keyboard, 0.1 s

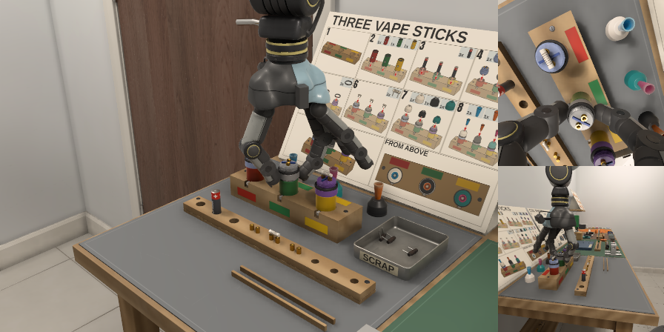R 49 371 795, 1 100 0, 96 -1 30, 28, tips 0 -27 175, 30 117 163, 0 25 178, -30 117 163. Camera 448, -1 42 91, 100 3 0

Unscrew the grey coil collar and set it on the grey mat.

> q10 x15 index 0 -2 1 ring 0 -2 1
